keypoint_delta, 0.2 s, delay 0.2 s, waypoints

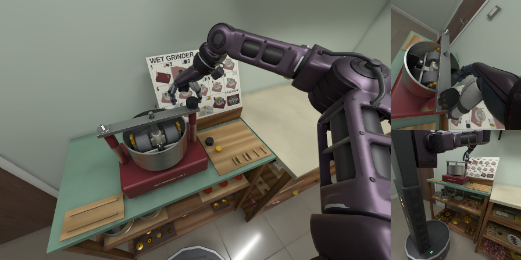R -32 286 403, 0 100 0, -99 0 12, 67, tips 2 -3 102, 20 77 105, 5 77 105, -8 34 55, -18 32 50. Base. Head -8 46. Camera 1394, 0 72 69, 100 0 0

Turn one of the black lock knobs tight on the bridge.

R465499498506499498497500501t514500502i500500500m500500500r500500500l501500499 B500500501 E498500
